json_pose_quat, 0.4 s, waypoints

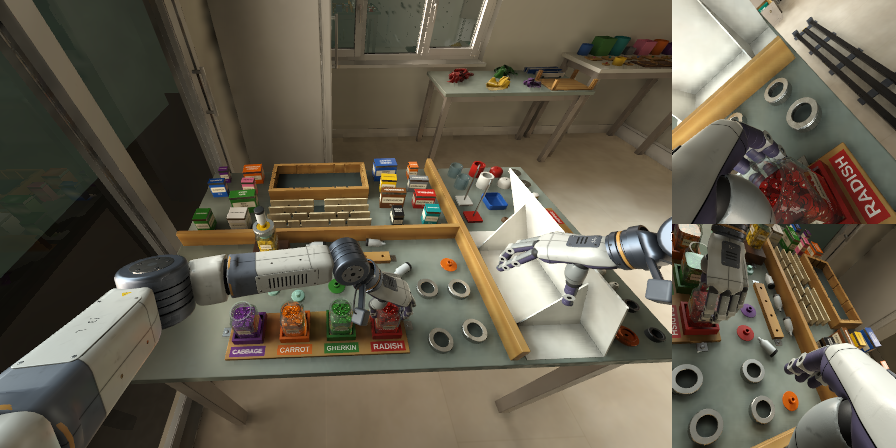R 400 -400 243, 0 0 -100, 71 71 0, 96, tips 15 -12 123, 21 106 124, 4 106 125, -13 107 122, -28 104 102. L 422 -141 81, 0 0 -100, 2 100 0, 50, tips 15 -13 125, 21 -79 126, 4 -78 126, -13 -76 122, -28 -73 109. Base. Camera 131 -3 699, 70 -3 -72, -4 -100 0
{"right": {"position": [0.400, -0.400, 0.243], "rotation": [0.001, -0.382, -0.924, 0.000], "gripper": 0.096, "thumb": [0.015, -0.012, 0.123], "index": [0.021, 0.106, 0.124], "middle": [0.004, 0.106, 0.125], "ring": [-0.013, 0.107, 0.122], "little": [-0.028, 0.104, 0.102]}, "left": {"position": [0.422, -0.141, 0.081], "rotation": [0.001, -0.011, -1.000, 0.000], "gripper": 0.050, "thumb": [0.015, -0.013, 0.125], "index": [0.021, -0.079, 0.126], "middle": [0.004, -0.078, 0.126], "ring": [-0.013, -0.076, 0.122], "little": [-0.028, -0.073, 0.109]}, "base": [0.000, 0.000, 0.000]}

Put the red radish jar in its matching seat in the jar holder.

{"left": {"position": [0.421, -0.141, 0.081], "rotation": [0.001, -0.011, -1.000, -0.001], "gripper": 0.055, "thumb": [0.015, -0.009, 0.125], "index": [0.021, -0.082, 0.126], "middle": [0.004, -0.081, 0.126], "ring": [-0.013, -0.079, 0.122], "little": [-0.028, -0.077, 0.109]}}
